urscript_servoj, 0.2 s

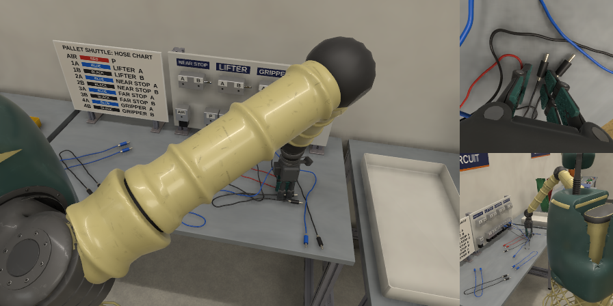R joints 115 22 20 93 -53 -35 88, 783 -254 802, 0 0 -100, -78 -62 -1, 28. Torso joints 688. Base. Camera 3 -553 1665, 63 43 -65, 59 -81 3
servoj([2.0122, 0.3833, 0.3516, 1.6284, -0.9229, -0.6120, 1.5316])
rq_move(191)
set_torso([0.688])
set_base([0.000, 0.000, 0.0000])

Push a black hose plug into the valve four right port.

set_base([0.000, 0.000, -0.0001])
